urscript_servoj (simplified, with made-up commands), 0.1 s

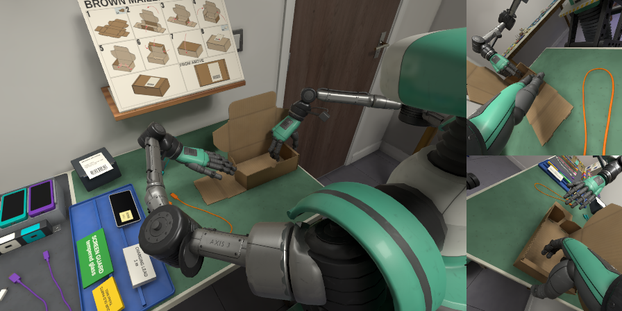R joints 80 43 -77 90 99 -69 -45, 505 -107 898, -2 -12 -99, 5 99 -13, 66, tips 15 6 125, 23 87 126, 6 87 125, -10 40 66, -21 39 59. L joints 71 41 -57 63 109 -98 -92, 524 220 908, -5 -10 -99, 38 92 -11, 29, tips 55 -104 74, 26 -143 97, 5 -154 102, -17 -144 97, -40 -122 85. Torso joints 251. Base. Camera -32 432 1502, 66 -39 -64, -52 -86 -2
right: servoj([1.3898, 0.7534, -1.3517, 1.5697, 1.7280, -1.2117, -0.7930])
right: rq_move(79)
right: set_thumb([0.015, 0.006, 0.125])
right: set_index([0.023, 0.087, 0.126])
right: set_middle([0.006, 0.087, 0.125])
right: set_ring([-0.010, 0.040, 0.066])
right: set_little([-0.021, 0.039, 0.059])
left: servoj([1.2345, 0.7083, -0.9954, 1.0993, 1.9028, -1.7132, -1.6038])
left: rq_move(177)
left: set_thumb([0.055, -0.104, 0.074])
left: set_index([0.026, -0.143, 0.097])
left: set_middle([0.005, -0.154, 0.102])
left: set_ring([-0.017, -0.144, 0.097])
left: set_little([-0.040, -0.122, 0.085])
set_torso([0.251])
set_base([0.000, 0.000, 0.0000])

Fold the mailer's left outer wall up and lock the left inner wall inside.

right: servoj([1.3888, 0.7606, -1.3504, 1.5793, 1.7289, -1.2113, -0.7908])
right: set_index([0.023, 0.087, 0.125])
right: set_middle([0.006, 0.086, 0.125])
left: rq_move(178)
left: set_little([-0.040, -0.123, 0.085])
set_base([0.000, 0.000, 0.0001])
